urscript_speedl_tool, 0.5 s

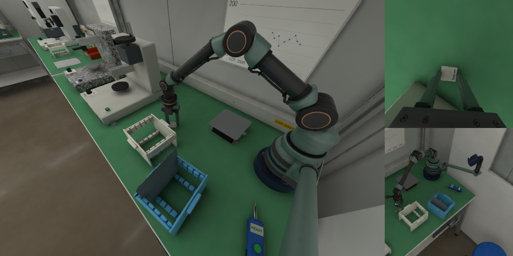R -103 491 482, -1 100 0, 99 1 -13, 39. Camera 1326, 0 74 68, 100 0 0

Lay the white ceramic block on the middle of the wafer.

speedl(in_tool([0.026, 0.084, -0.094, 0.00, 0.00, 0.13]), a=5)
rq_move(162)
